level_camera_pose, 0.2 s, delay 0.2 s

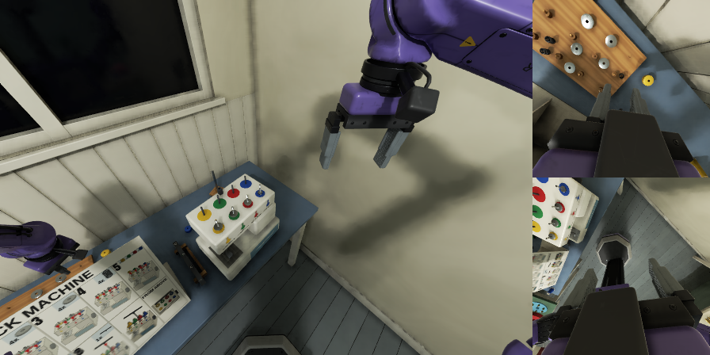R 160 198 261, 0 100 0, 100 0 3, 94. L -662 626 239, -25 96 8, 23 -2 97, 36. Base. Camera 1465, 0 68 73, 100 0 0
R540549315500600500600500503094 L334656310475596508523498597036 B500500500

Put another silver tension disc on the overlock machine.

L309667298471595509521497598036
